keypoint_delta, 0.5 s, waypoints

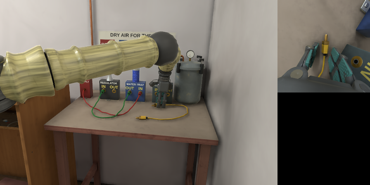R 138 465 1245, -7 99 9, -2 -9 100, 42. Base. Camera 487, 0 31 95, 100 -2 0

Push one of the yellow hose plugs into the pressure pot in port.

R501501500498496540500503457 B500500500
